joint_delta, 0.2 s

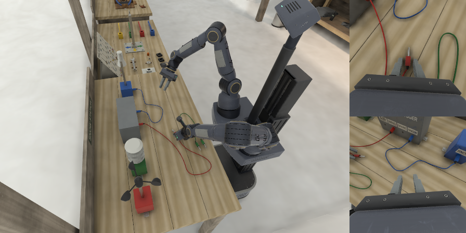R joints -5 20 -50 107 53 50 67, 461 -374 126, 51 35 -79, 57 -82 0, 29. L joints 1 49 24 114 106 -7 17, 445 -49 25, 24 -56 -79, -92 -40 1, 29. Torso joints 487. Base. Camera 668 621 1010, -19 -62 -76, -97 26 3

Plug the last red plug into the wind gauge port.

L464503448500477538533500 B500500500
